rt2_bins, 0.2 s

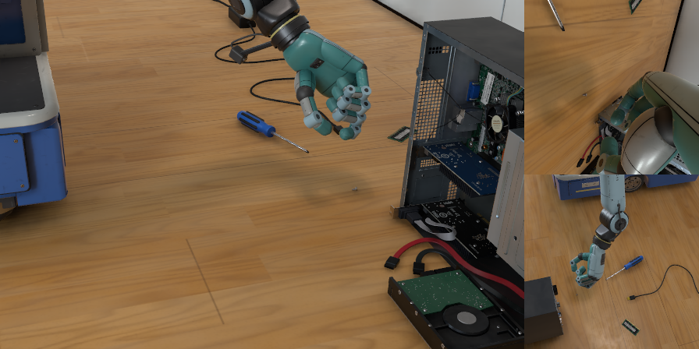R 372 676 101, 81 -9 -57, -16 91 -38, 9, tips 20 36 128, 21 76 130, 8 51 88, -12 48 79, -26 47 71. Camera 1283 236 573, -83 29 -47, 32 95 3

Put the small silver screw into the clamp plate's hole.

0 125 127 125 141 141 106 233 128 128 128 128 128 128 128 128 128 128 128 128 128 128 128
